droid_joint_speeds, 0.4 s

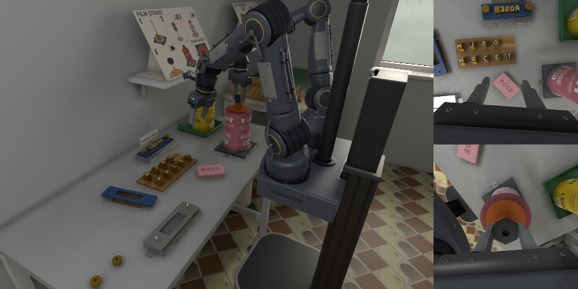R joints -32 19 -8 105 -17 65 145, 394 -103 258, 0 0 -100, 93 -38 0, 44. L joints -26 13 -11 114 -27 45 24, 434 159 244, 28 -4 -96, -11 -99 1, 60. Torso joints 542. Base. Camera -168 988 689, 46 -75 -48, -85 -53 2

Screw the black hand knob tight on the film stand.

[-0.05, 0.00, -0.06, 0.00, 0.01, 0.00, 0.34, 0.49, 0.00, 0.00, 0.00, 0.00, 0.00, 0.00, 0.00, 0.45, 0.000, 0.000, 0.000, 0.000]
